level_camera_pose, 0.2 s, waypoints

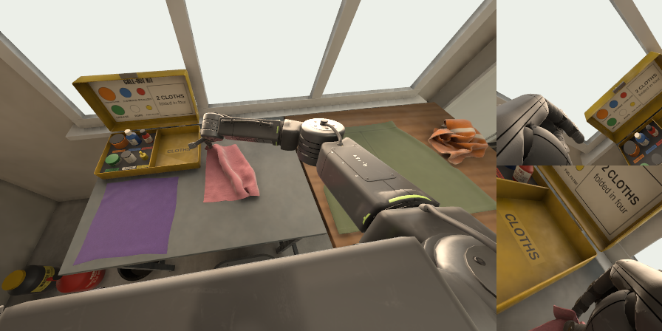R -158 521 444, 0 100 0, -48 0 88, 0, tips 13 32 103, 14 46 104, 5 38 54, -9 35 49, -18 34 44. L -450 40 241, -8 99 8, 19 9 -98, 21, tips 13 -16 104, 13 -63 105, 5 -36 63, -8 -34 56, -18 -33 50. Base. Head -9 56. Camera 595, 0 83 55, 100 0 0
R460630361500600500452500588000t500500500i500500500m500500500r500500500l500500500 L387510310492599508519509402021t500500500i500500500m500500500r500500500l500500500 B500500500 E500500

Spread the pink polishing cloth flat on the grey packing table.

Rt500502499i500498499l501500500 L374520304474593526515530406021l501500500
